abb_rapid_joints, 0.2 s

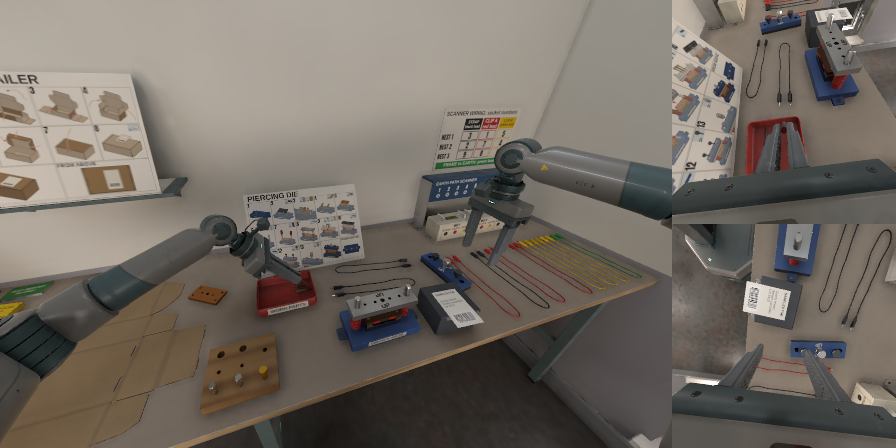R joints 123 72 -115 98 -79 96 -68, 534 -527 999, 0 1 -100, 100 5 0, 76. L joints 72 27 -69 91 93 -67 -30, 661 -24 898, 4 -64 -76, -100 -6 0, 11. Torso joints 626. Base. Camera 143 -23 1376, 84 -20 -50, -24 -97 0
T_ROB_R: MoveAbsJ [123.4,71.8,-114.5,98.2,-78.9,95.8,-68.3], vmax, fine, tool0;
T_ROB_R: g_MoveTo 75.9;
T_ROB_L: MoveAbsJ [72.4,27.4,-68.8,90.9,93.3,-67.1,-29.8], vmax, fine, tool0;
T_ROB_L: g_MoveTo 10.9;
Set_torso [626.1];
Set_base [0.0,0.0,0.0];

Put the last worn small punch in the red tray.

T_ROB_L: MoveAbsJ [71.7,27.3,-69.0,90.6,92.9,-66.5,-30.2], vmax, fine, tool0;
T_ROB_L: g_MoveTo 0.0;
Set_base [-0.1,0.1,0.0];
